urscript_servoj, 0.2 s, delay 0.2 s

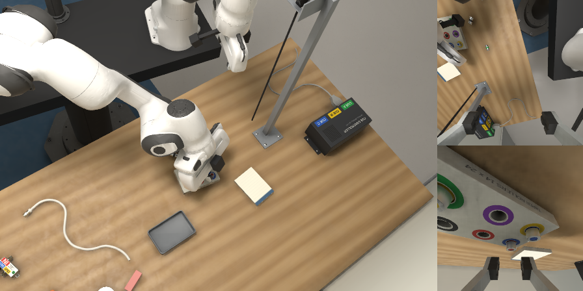R joints 42 61 6 74 -33 20 40, 606 240 50, 39 25 -88, -54 84 0, 27. L joints -3 -42 3 163 3 59 78, 370 362 290, 0 -1 -100, -99 17 -1, 80. Camera 989 -99 1262, -34 29 -90, 43 89 13
servoj([0.7397, 1.0634, 0.1091, 1.2969, -0.5738, 0.3556, 0.6969]) # right
rq_move(168) # right
servoj([-0.0588, -0.7351, 0.0492, 2.8440, 0.0498, 1.0288, 1.3537]) # left
rq_move(0) # left

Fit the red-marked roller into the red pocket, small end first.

servoj([0.7465, 1.0991, 0.0987, 1.2732, -0.5756, 0.3401, 0.7025]) # right
